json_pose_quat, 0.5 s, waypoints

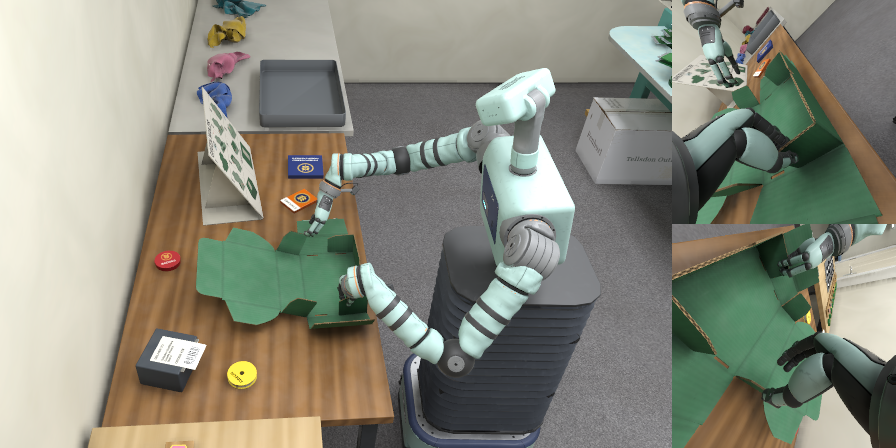R 579 -94 117, 48 -14 -86, 12 99 -9, 36, tips 13 14 105, 18 62 105, 3 63 105. L 471 134 55, 0 0 -100, -37 93 0, 0, tips 12 -32 104, 17 -42 105, 3 -45 106. Base. Camera 562 1271 1292, -3 -76 -65, -100 0 4
{"right": {"position": [0.579, -0.094, 0.117], "rotation": [0.253, 0.047, 0.964, -0.059], "gripper": 0.036, "thumb": [0.013, 0.014, 0.105], "index": [0.018, 0.062, 0.105], "middle": [0.003, 0.063, 0.105]}, "left": {"position": [0.471, 0.134, 0.055], "rotation": [0.001, -0.188, 0.982, 0.001], "gripper": 0.000, "thumb": [0.012, -0.032, 0.104], "index": [0.017, -0.042, 0.105], "middle": [0.003, -0.045, 0.106]}, "base": [0.000, 0.000, 0.000]}

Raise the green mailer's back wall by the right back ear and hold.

{"right": {"position": [0.585, -0.095, 0.106], "gripper": 0.025, "thumb": [0.013, 0.021, 0.105], "index": [0.018, 0.058, 0.105], "middle": [0.004, 0.058, 0.105]}, "left": {"position": [0.471, 0.134, 0.053], "rotation": [0.001, -0.189, 0.982, 0.001], "thumb": [0.016, -0.046, 0.099], "index": [0.017, -0.034, 0.102], "middle": [0.004, -0.037, 0.102]}}
